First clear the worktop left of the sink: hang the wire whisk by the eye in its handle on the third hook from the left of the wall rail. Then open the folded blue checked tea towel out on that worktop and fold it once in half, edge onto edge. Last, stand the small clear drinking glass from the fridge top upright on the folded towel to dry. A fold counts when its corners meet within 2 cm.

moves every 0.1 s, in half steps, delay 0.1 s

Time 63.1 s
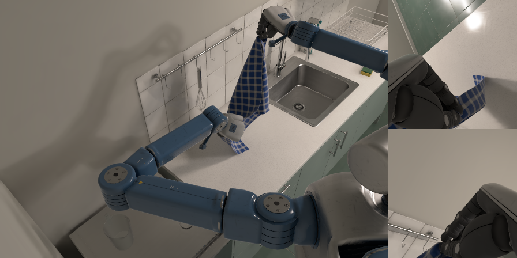C546 R563692580475576560470435570000t520553678i530570678m506569678r482570673l461573655e686687471 L509769512473565572413452511000t515442676i528431678m505426679r482430673l461427655e430708394

R502554557518482492500e490540506 L414434497486506524500
R502558557518484492500e485540505 L415434500484508523500
R502562557518484492500e478546506 L413436503483510525500
R501566558518482492500e472550505 L412436510482510527500
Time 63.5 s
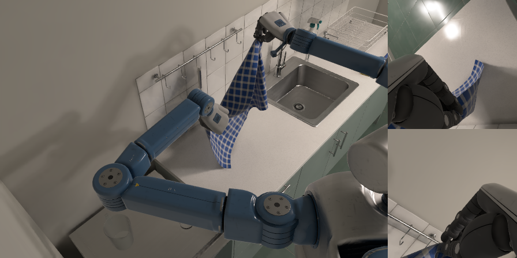C546 R562705594473570566456430557000t520553678i530570678m506569678r482570673l461573655e684694472 L489756512468567567424440524000t515442676i528431677m505426680r482430673l461427655e429703392

R502574561518482492500e462550506 L413438515480512528500e514486540
R500574564520482493500e450546506 L413438520480514528500e518476549
R501580563518482492500e437546506 L415440523480514528500e521474556
R499582559518482492500e423546502 L418446522478514527500
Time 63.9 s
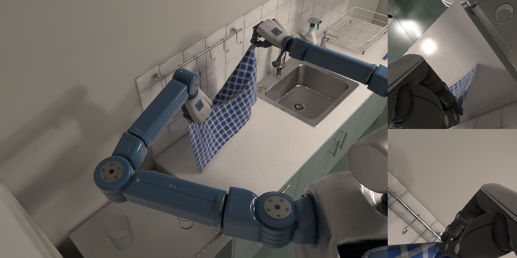C546 R561720607469565570445428543000t520553678i530570678m506569678r482570673l461573655e676702473 L472746516464570562437433539000t515442676i528431677m505426680r482430673l461427655e431700398

R500570553517486494500 L429450524482512524500
R500562544513488494500 L439458523484510521500
R502554533511490493500 L449462517487508518500
R504538525512492495500 L461468512489508515500
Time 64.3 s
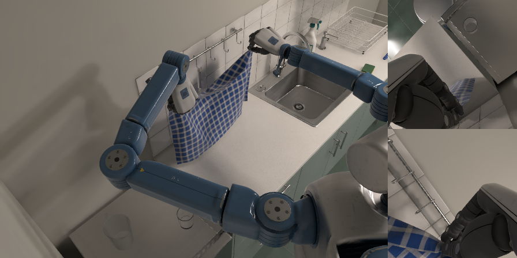C546 R560734619466560572437428529000t520553678i530570678m506569678r482570673l461573655e661709473 L458738521460572557451431553000t514442675i528432677m505426680r482430673l461427655e434697407

R504526514508496498500 L473476507493506512500
R504512500 L489486503
hold
hold
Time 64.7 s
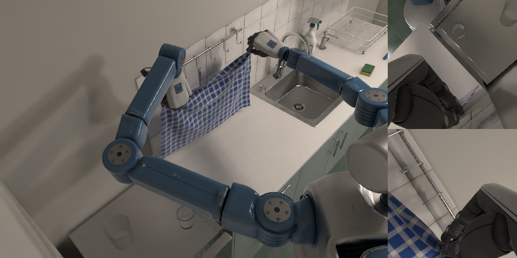C546 R560738622464558574436428525000t520553678i530570678m506569678r482570673l461573655e651712472 L454735523459572556456431557000t514442675i528432677m505426680r482430673l461427655e435696409

hold
L501496498499500502500
hold
hold
